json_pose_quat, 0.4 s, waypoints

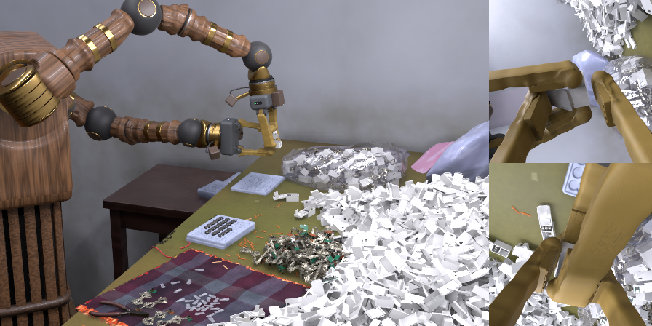R 616 -206 138, 12 -13 -98, 70 71 -1, 19. L 610 -199 137, 70 -71 0, 0 0 -100, 39. Camera -220 -1936 714, 38 87 -31, 91 -41 -1
{"right": {"position": [0.616, -0.206, 0.138], "rotation": [0.080, 0.379, 0.921, -0.037], "gripper": 0.019}, "left": {"position": [0.610, -0.199, 0.137], "rotation": [0.269, -0.271, 0.654, -0.653], "gripper": 0.039}}

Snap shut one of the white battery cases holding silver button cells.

{"right": {"gripper": 0.013}, "left": {"position": [0.624, -0.214, 0.130], "rotation": [0.270, -0.269, 0.652, -0.656], "gripper": 0.030}}
